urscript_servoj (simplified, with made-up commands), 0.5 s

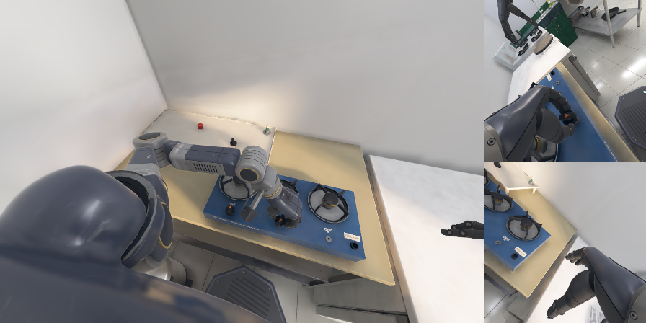R joints 86 57 -47 119 77 -103 -6, 368 -350 225, 0 0 -100, 94 34 0, 96, tips 15 -12 123, 21 106 124, 4 106 125, -13 107 122, -28 104 102. L joints 44 69 -93 122 74 -63 -6, 319 16 110, 0 2 -100, -13 99 2, 26, tips 15 -26 124, 23 -67 125, 6 -66 125, -10 -42 56, -22 -42 51. Torso joints 634. Base. Head 28 50. Camera 101 35 611, 57 30 -77, 47 -88 0
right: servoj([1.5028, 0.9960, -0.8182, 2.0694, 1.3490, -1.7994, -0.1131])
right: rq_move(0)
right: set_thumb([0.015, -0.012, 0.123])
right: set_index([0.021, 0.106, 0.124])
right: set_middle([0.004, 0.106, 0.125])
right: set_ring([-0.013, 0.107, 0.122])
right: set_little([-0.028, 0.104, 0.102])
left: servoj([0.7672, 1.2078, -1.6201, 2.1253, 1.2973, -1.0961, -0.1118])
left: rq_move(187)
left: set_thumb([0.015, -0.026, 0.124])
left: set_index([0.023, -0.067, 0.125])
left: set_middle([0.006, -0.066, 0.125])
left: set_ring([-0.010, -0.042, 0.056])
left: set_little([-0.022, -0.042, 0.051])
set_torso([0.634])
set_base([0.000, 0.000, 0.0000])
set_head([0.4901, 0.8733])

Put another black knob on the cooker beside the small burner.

left: servoj([0.7987, 1.1497, -1.7082, 2.1110, 1.2125, -1.0476, -0.1422])
left: rq_move(226)
left: set_thumb([0.016, -0.043, 0.119])
left: set_index([0.023, -0.060, 0.123])
left: set_middle([0.006, -0.056, 0.121])
left: set_ring([-0.010, -0.042, 0.057])
set_base([0.000, 0.000, 0.0001])
set_head([0.4871, 0.8729])
